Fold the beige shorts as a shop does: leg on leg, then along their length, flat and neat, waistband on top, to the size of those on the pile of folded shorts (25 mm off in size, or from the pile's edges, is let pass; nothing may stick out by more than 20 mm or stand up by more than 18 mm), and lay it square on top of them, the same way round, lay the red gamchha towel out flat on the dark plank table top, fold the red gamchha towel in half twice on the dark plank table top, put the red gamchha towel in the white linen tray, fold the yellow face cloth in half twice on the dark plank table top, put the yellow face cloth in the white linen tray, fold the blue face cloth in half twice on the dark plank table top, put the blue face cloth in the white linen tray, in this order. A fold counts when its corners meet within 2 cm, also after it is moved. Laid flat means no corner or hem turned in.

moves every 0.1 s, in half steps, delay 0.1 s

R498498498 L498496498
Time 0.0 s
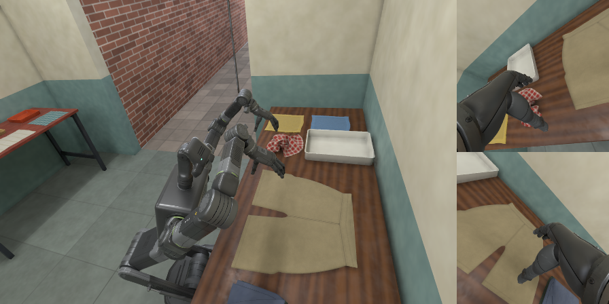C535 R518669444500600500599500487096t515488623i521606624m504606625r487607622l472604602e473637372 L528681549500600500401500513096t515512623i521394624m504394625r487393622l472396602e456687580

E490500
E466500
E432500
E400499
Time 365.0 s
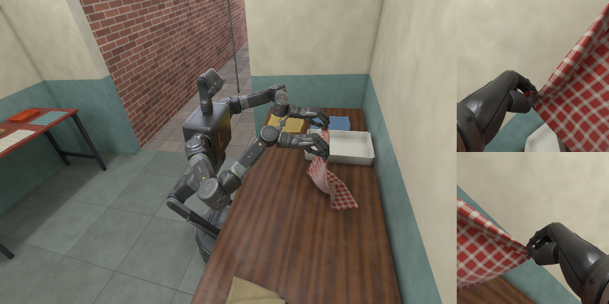C535 R572651440559576472577437493000t517546622i523558626m503552624r488551622l473552609e465660412 L593661508565576488433563540000t515450620i522439626m503442625r487447622l472445609e553652602

R531496511499502498500 L533496510 B486491501
R533496512 L533496512e498496513 B485491501
R531496511 L532498513 B486491501
R531496511 L531496511 B486491500
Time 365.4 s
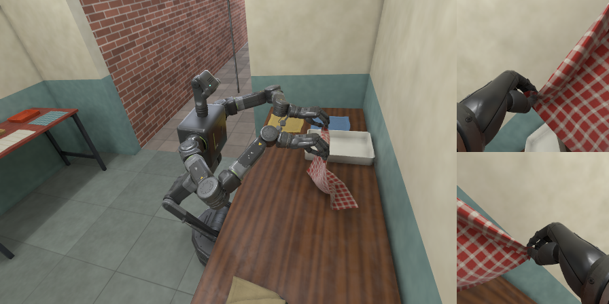C535 R572651440559575472577437493000t517546622i523558626m503552624r488551622l473552609e464659412 L593661508565576489433563540000t515450620i522439626m503442625r487447622l472445609e546652602

R531498511 L531500511 B486491500
R533498510 L532498509 B487491500
R528496510 L528496510 B488492501
R528498510 L528498510 B488493501
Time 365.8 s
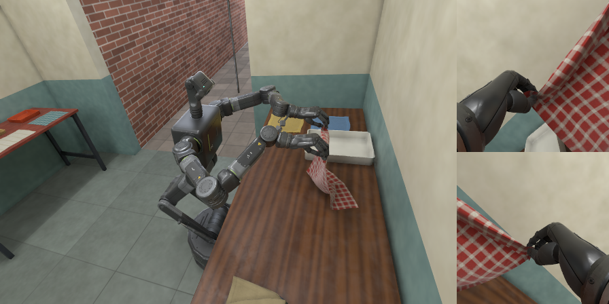C535 R571651440559575472577437493000t517546622i523558626m503552624r488551622l473552609e463659413 L593661508565575489433563540000t515450620i522439626m503442625r487447622l472445609e539653602

R525498511 L526500510 B488493500
R523496512 L523498512 B489493500
R521496506 L521496508500502500500 B490493500
R518496505 L519496507 B492494500
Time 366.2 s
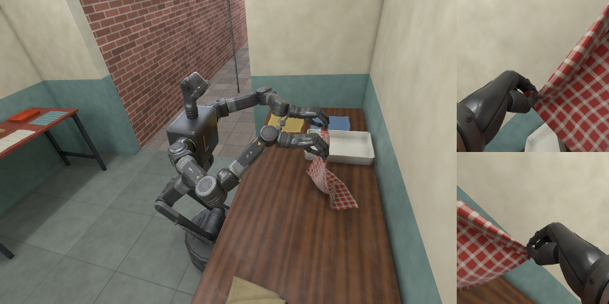C535 R571651441559575472577437493000t517546622i523558626m503552624r488551622l473552609e462659415 L593661508565575489433563540000t515450620i522439626m503442625r487447622l472445609e533653601

R517498507 L519498507 B493495500
R515498508 L514500506 B493496501
R513498506 L511498507 B494497501
R508496506 L506496506 B496497500
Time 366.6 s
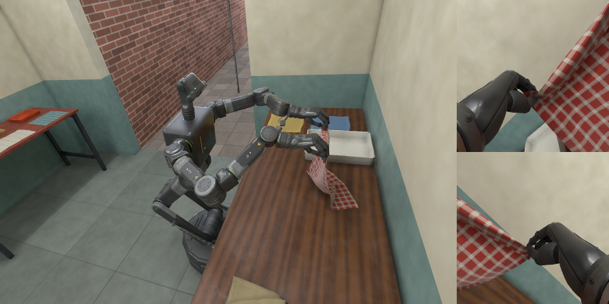C535 R571651440560575472577437493000t517546622i523558626m503552624r488551622l473552609e461659416 L593661508564576488433563540000t515450620i522439626m503442625r487447622l472445609e529654601

R506496505 L506496505 B497498500
L504498501
hold
hold
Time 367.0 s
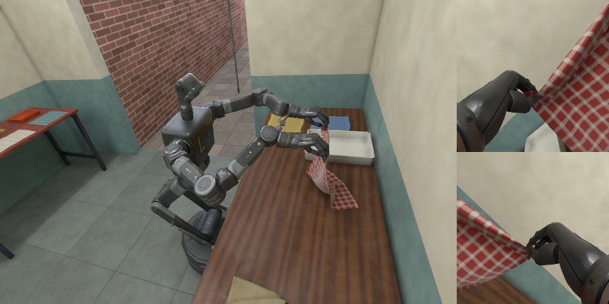C535 R571651441560575472577437493000t517546622i523558626m503552624r488551622l473552609e461659416 L593661508564576488433563540000t515450620i522439626m503442625r487447622l472445609e528654600

R499496503 L499498503
hold
hold
hold
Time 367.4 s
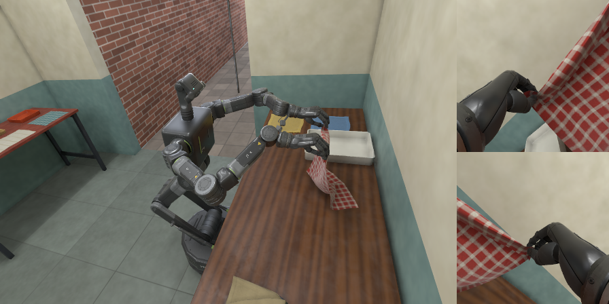C535 R572651441560575472577436493000t517546622i523558626m503552624r488551622l473552609e461659416 L593661508564576488434563540000t515450620i522439626m503442625r487447622l472445609e528654600

hold
hold
hold
R489504506501500502500 L483502507501500502500
R482512510 L467508515501500504500
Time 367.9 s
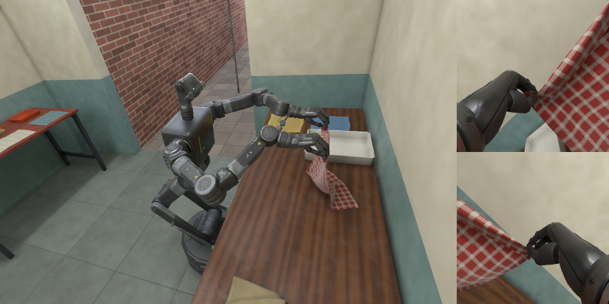C535 R572651441560575472577436493000t517546622i523558626m503552624r488551622l473552609e461659416 L593661508564576488434563540000t515450620i522439626m503442625r487447622l472445609e528654600

R471522515502500506500 L448516523502500506500
R464530520502500508500 L438520530502500506500
R462534520502500508500 L436526531502500508500e493502532
R462536520501500508500 L440528530503500510500
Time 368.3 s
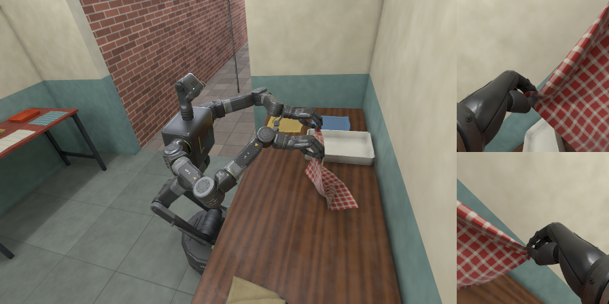C535 R567655443557577473579439492000t517546622i523558626m503553624r488551622l473552609e459660415 L585664512562578489432561541000t515450620i522439626m503442625r487447622l472445609e527655605

R462534520501500508500 L445530526503498510500
R462538520503500510500 L450530522503500510500
R464536520503500510500 L460530519502500508500
R464536520503500510500 L466532517502500508500
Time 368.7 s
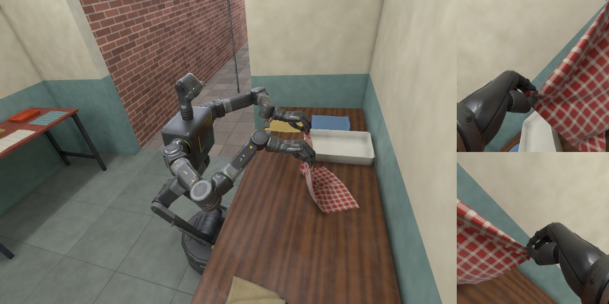C535 R560663447553581474582443492000t517546622i523558626m503553624r488551622l473552609e456663413 L574671517558581490428556541000t515450620i522439626m503442625r487447622l472445609e526657611

R464538520503500510500 L473534515503500510500
R464540520503502510500e492506496 L483534512503500510500
R467538521503500510500 L492534507503500510500
R469538520503500510500 L499536504503500510500
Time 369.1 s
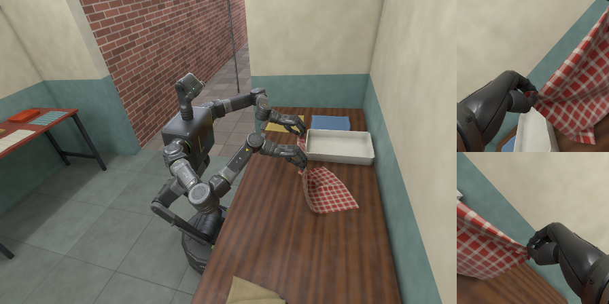C535 R553671451548584476585449490000t517546622i523558626m503553624r488551622l473552609e454665411 L568678520553585492425551543000t515450620i522439626m503442625r487447622l472445609e525659613

R469540520503500510500 L507536502502500508500e500508500
R468544519504500511500 L513540500502500508500
R469544520504500511500 L516542499502500508500
R469544520504500511500 L518544496502500508500
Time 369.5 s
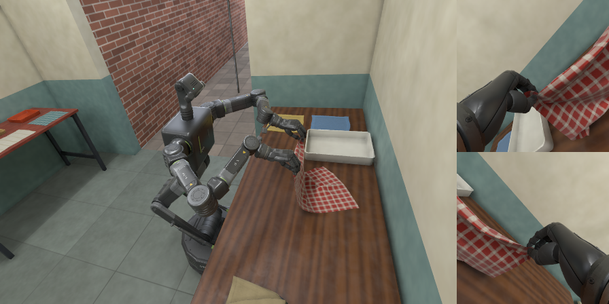C535 R547680455542588477589455489000t517546622i523558626m503553624r488551622l473552609e453667411 L569685520548587493422546543000t515450620i522439626m503442625r487447622l472445609e525661614

R469544520504500511500 L520544496502500508500
R470544518504500511500 L516542497502500508500
R468546519504500511500 L513540500502500508500
R468542519503500510500e495508497 L507538502503500510500
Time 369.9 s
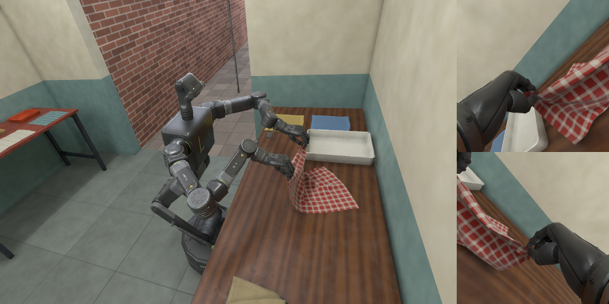C535 R541689458535591480592462488000t517546622i523558626m503553624r488551622l473552609e452671411 L573695519543590495420541544000t515450620i522439626m503442625r487447622l472445609e525665612

R466542517502500512500 L498536507503500510500e500506500
R468540517504500511500 L487536511503500510500
R466544517504500511500 L474534519503500510500
R466544517503500510500 L465534522504500513500
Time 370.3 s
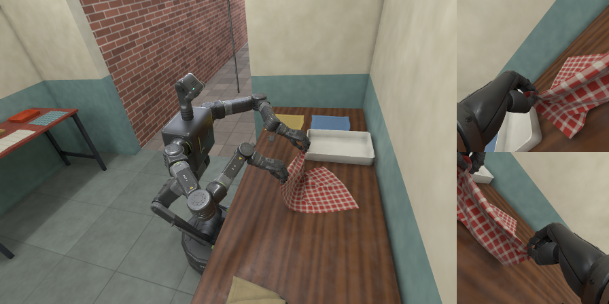C535 R534698462528594482594469488000t517547622i523558626m503553624r488551622l473552609e451672410 L573703520537593497418534545000t515450620i522439626m503442625r487447622l472445609e525667612

R466542517503500510500 L456534527504500513500
R466540517503500510500 L450532526504500513500
R463542516504500511500 L446532528504500513500
R463540516504500511500 L445530526504500513500
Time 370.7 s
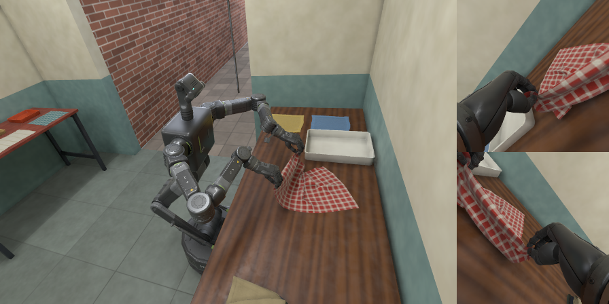C535 R527707465522596484596476487000t517547622i523558626m503553624r488551622l473552609e449676410 L565710525529596499415526546000t515450620i522439626m503442625r487447622l472445609e524670616

R464538513504500511500 L449530525504500513500e493502517
R464534513504500511500 L452530521505500515500
R462534512504500513500 L454528521505500515500
R462532512504500513500 L454528519507500515500
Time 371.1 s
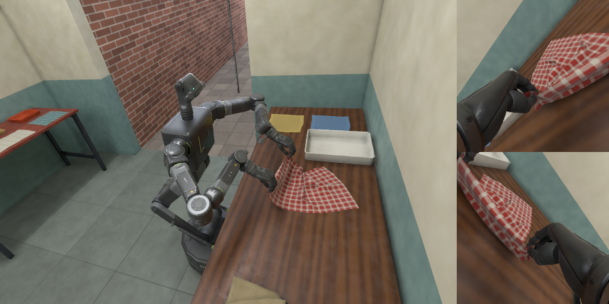C535 R520715468514598486598484486000t517547622i523558626m503553624r488551622l473552609e448679410 L555716530520598502413517546000t515450620i522439626m503442625r487447622l472445609e522671620

R462532512504500513500 L453528517506500513500
R462532512505500515500e493504498 L453526517505500515500
R461530510505500515500 L453526517505500515500
R462526512505500515500 L453524517505500515500
